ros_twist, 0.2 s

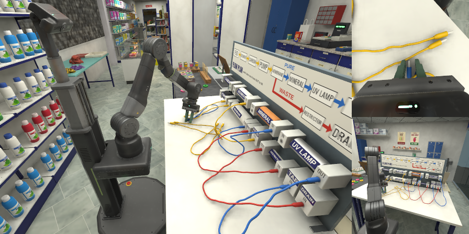R 429 197 17, -22 -28 -93, -78 63 0, 24. Base. Camera 305 -789 635, 4 86 -51, 100 -7 -5

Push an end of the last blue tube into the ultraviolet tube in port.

twist: {linear: {x: 0.019, y: -0.010, z: 0.001}, angular: {x: 0.00, y: 0.00, z: 0.00}}
gripper: {position: 0.024}
cmd_vel: {linear: {x: 0.000, y: 0.000}, angular: {z: 0.00}}
